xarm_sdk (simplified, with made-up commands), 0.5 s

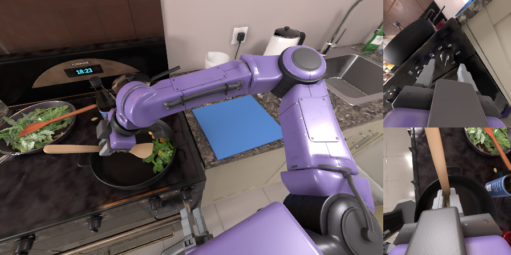R 446 72 1063, 27 59 -76, 96 -14 24, 16. L 238 -89 848, 99 -17 0, -11 -63 -77, 56. Base. Head -26 50. Camera 119 -33 1445, 58 -28 -77, -44 -90 0
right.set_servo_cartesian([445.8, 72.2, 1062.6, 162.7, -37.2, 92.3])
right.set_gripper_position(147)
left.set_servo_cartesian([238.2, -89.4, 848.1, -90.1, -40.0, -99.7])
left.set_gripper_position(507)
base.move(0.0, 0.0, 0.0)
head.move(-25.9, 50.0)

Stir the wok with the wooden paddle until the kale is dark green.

right.set_servo_cartesian([501.6, 121.9, 1072.7, 156.2, -46.2, 80.0])
right.set_gripper_position(1)
left.set_servo_cartesian([238.0, -89.7, 848.1, -90.1, -39.9, -99.7])
base.move(0.1, 0.0, 0.0)
head.move(-25.8, 49.9)
